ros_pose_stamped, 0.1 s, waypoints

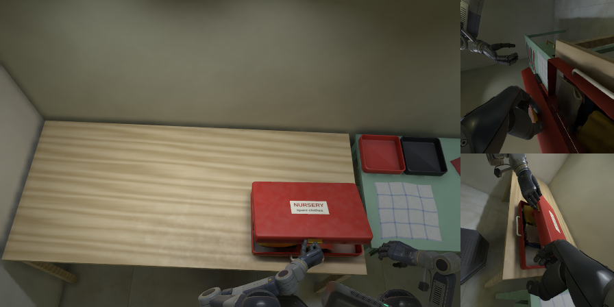R 286 -324 993, 0 0 -100, 55 84 0, 40, tips 15 20 124, 21 74 126, 4 75 126, -13 75 122, -27 76 109. L 357 -26 971, 86 -4 -51, 5 100 0, 7, tips 10 -33 125, 17 -64 124, 6 -45 63, -10 -43 56, -22 -41 51. Base. Camera -12 331 2450, 46 -2 -89, 0 -100 3
right_pose: {position: {x: 0.2855, y: -0.3243, z: 0.9932}, orientation: {x: 0.286, y: 0.958, z: 0.001, w: 0.000}}
right_gripper: {position: 0.0398}
right_thumb: {thumb_x: 0.0149, thumb_y: 0.0196, thumb_z: 0.1244}
right_index: {index_x: 0.0209, index_y: 0.0742, index_z: 0.1255}
right_middle: {middle_x: 0.0036, middle_y: 0.0746, middle_z: 0.1256}
right_ring: {ring_x: -0.0129, ring_y: 0.0752, ring_z: 0.1220}
right_little: {little_x: -0.0275, little_y: 0.0764, little_z: 0.1095}
left_pose: {position: {x: 0.3566, y: -0.0259, z: 0.9713}, orientation: {x: 0.019, y: 0.868, z: -0.012, w: 0.495}}
left_gripper: {position: 0.0066}
left_thumb: {thumb_x: 0.0101, thumb_y: -0.0331, thumb_z: 0.1246}
left_index: {index_x: 0.0167, index_y: -0.0639, index_z: 0.1239}
left_middle: {middle_x: 0.0064, middle_y: -0.0453, middle_z: 0.0626}
left_ring: {ring_x: -0.0099, ring_y: -0.0431, ring_z: 0.0556}
left_little: {little_x: -0.0217, little_y: -0.0415, little_z: 0.0511}
base: {forward: 0.0000, left: 0.0000, turn_left: 0.000}

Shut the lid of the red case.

right_pose: {position: {x: 0.2857, y: -0.3253, z: 0.9928}, orientation: {x: 0.286, y: 0.958, z: 0.002, w: 0.000}}
right_gripper: {position: 0.0399}
right_thumb: {thumb_x: 0.0150, thumb_y: 0.0200, thumb_z: 0.1244}
right_index: {index_x: 0.0208, index_y: 0.0738, index_z: 0.1255}
right_middle: {middle_x: 0.0036, middle_y: 0.0741, middle_z: 0.1255}
right_ring: {ring_x: -0.0129, ring_y: 0.0746, ring_z: 0.1219}
right_little: {little_x: -0.0274, little_y: 0.0761, little_z: 0.1095}
left_pose: {position: {x: 0.3488, y: -0.0278, z: 0.9503}, orientation: {x: 0.020, y: 0.870, z: -0.014, w: 0.493}}
left_gripper: {position: 0.0000}
left_thumb: {thumb_x: 0.0152, thumb_y: -0.0410, thumb_z: 0.1232}
left_index: {index_x: 0.0153, index_y: -0.0684, index_z: 0.1250}
left_middle: {middle_x: 0.0064, middle_y: -0.0438, middle_z: 0.0672}
left_ring: {ring_x: -0.0099, ring_y: -0.0419, ring_z: 0.0597}
left_little: {little_x: -0.0207, little_y: -0.0405, little_z: 0.0542}
base: {forward: 0.0009, left: -0.0001, turn_left: 0.000}
